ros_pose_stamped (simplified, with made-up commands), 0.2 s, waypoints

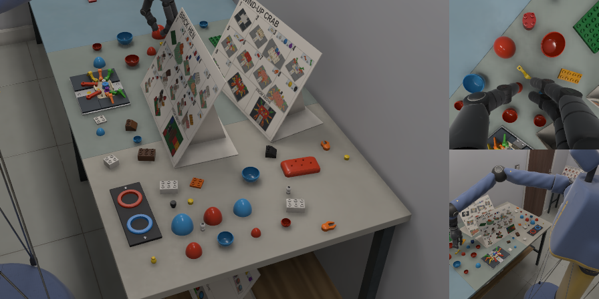R 895 98 892, -1 1 -100, 27 -96 -1, 18, tips 0 -21 176, 15 20 178, -15 20 178. Base. Camera -354 -1361 1999, 55 51 -66, 68 -73 1
pose: {position: {x: 0.8954, y: 0.0985, z: 0.8921}, orientation: {x: -0.990, y: -0.139, z: 0.004, w: 0.005}}
gripper: {position: 0.0184}
thumb: {thumb_x: 0.0000, thumb_y: -0.0213, thumb_z: 0.1763}
index: {index_x: 0.0152, index_y: 0.0196, index_z: 0.1782}
middle: {middle_x: -0.0152, middle_y: 0.0197, middle_z: 0.1782}
base: {forward: 0.0000, left: 0.0000, turn_left: 0.000}

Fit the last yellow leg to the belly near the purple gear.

pose: {position: {x: 0.8996, y: 0.0946, z: 0.8756}, orientation: {x: -0.973, y: -0.229, z: -0.001, w: 0.004}}
gripper: {position: 0.0185}
index: {index_x: 0.0152, index_y: 0.0197, index_z: 0.1781}
middle: {middle_x: -0.0152, middle_y: 0.0198, middle_z: 0.1781}
